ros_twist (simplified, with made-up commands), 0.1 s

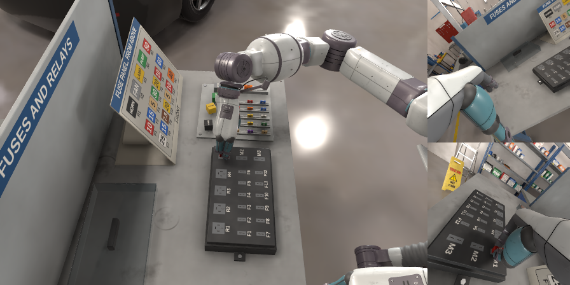R 715 -240 67, 3 9 -100, 21 97 9, 0, tips 21 48 152, 24 70 155, 9 56 78. L 499 248 289, 0 0 -100, -100 0 0, 119, tips 22 14 152, 30 -130 154, 6 -130 154. Camera 740 411 905, 1 -63 -77, -100 -4 1

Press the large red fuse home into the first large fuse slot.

right_twist: {linear: {x: -0.006, y: -0.005, z: -0.013}, angular: {x: 0.00, y: 0.00, z: 0.00}}
right_gripper: {position: 0.000}
right_thumb: {thumb_x: -0.018, thumb_y: 0.002, thumb_z: 0.005}
right_index: {index_x: 0.000, index_y: 0.000, index_z: 0.000}
right_middle: {middle_x: 0.000, middle_y: 0.000, middle_z: 0.000}
left_twist: {linear: {x: 0.000, y: 0.000, z: 0.000}, angular: {x: 0.00, y: 0.00, z: 0.00}}
left_gripper: {position: 0.119}
left_thumb: {thumb_x: 0.000, thumb_y: 0.000, thumb_z: 0.000}
left_index: {index_x: 0.000, index_y: 0.000, index_z: 0.000}
left_middle: {middle_x: 0.000, middle_y: 0.000, middle_z: 0.000}
